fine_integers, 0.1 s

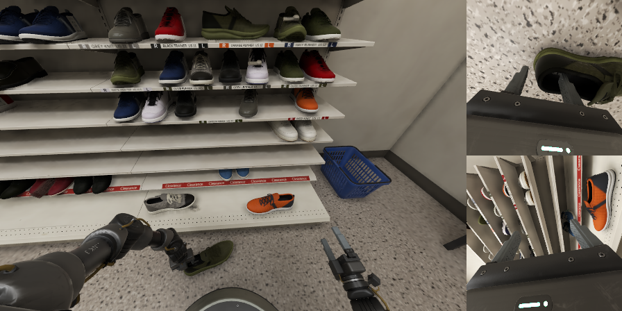R 418 -327 465, 98 17 0, 0 0 -100, 96. L 365 288 84, -1 -1 -100, 51 -86 0, 60. Base. Head 6 40. Camera 134 9 1076, 76 8 -65, 10 -99 0
41775,-32741,46485,-12862,10775,-10807,9600,36453,28833,8408,30253,8326,-104,5998,0,0,0,1022,7042

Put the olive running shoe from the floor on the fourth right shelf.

41773,-32745,46456,-12855,10770,-10809,9600,36449,28830,6899,30264,8322,-38,5998,-1,1,0,1021,7042
